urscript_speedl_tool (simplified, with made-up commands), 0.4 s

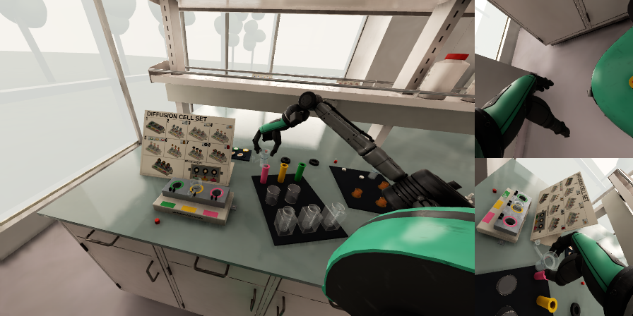R 122 296 516, 0 100 0, -89 0 46, 34, tips 15 22 124, 24 73 125, 7 71 125, -11 42 56, -22 42 51. L -311 926 -182, -7 98 -20, 47 -14 -87, 96, tips 15 12 123, 21 -106 124, 4 -106 125, -13 -107 122, -28 -104 102. Base. Head -32 28. Camera 1344, 3 54 84, 100 -5 0

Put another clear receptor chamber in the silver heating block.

right: speedl(in_tool([0.000, 0.000, 0.000, 0.00, 0.00, 0.00]), a=5)
right: rq_move(203)
right: set_thumb([0.003, 0.000, 0.002])
right: set_index([0.000, 0.000, 0.000])
right: set_middle([0.000, 0.000, 0.000])
right: set_ring([0.000, 0.000, 0.000])
right: set_little([0.000, 0.000, 0.000])
left: speedl(in_tool([0.000, 0.000, 0.000, 0.00, 0.00, 0.00]), a=5)
left: rq_move(0)
left: set_thumb([0.000, 0.000, 0.000])
left: set_index([0.000, 0.000, 0.000])
left: set_middle([0.000, 0.000, 0.000])
left: set_ring([0.000, 0.000, 0.000])
left: set_little([0.000, 0.000, 0.000])
set_base([-0.006, 0.000, 0.176])
set_head([0.00, 0.00])
